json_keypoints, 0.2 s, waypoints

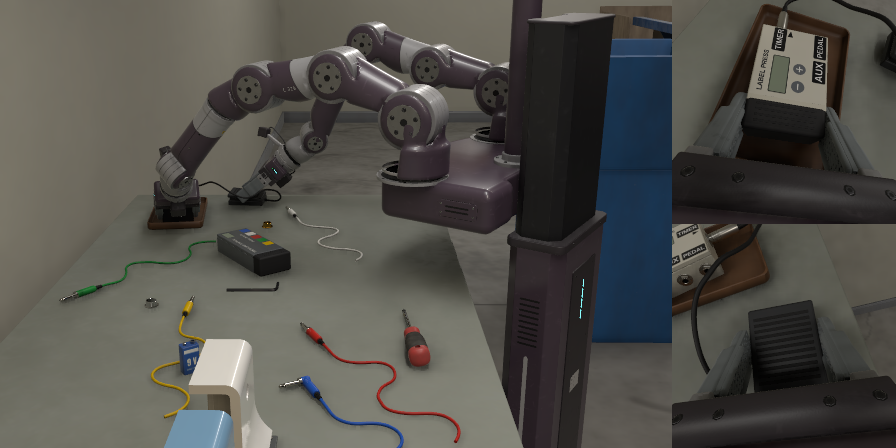R 666 -33 31, 68 38 -63, 50 -87 0, 65. L 689 179 31, 58 -52 -63, -67 -74 0, 70. Base. Camera -631 1404 577, 55 -77 -31, -82 -58 -1
{"right": {"points": [585.3, -79.0, 106.6, 645.2, 4.2, 31.0, 687.5, -69.9, 31.3]}, "left": {"points": [619.7, 241.4, 107.2, 658.7, 145.7, 31.5, 718.8, 212.2, 31.4]}, "base": [0.0, 0.0, 0.000]}

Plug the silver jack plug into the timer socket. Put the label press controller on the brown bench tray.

{"right": {"points": [584.4, -79.6, 104.2, 646.9, -0.7, 28.7, 684.3, -66.1, 28.9]}, "left": {"points": [619.4, 241.7, 104.2, 662.0, 149.7, 28.8, 715.3, 208.9, 28.7]}, "base": [0.1, -0.1, 0.000]}
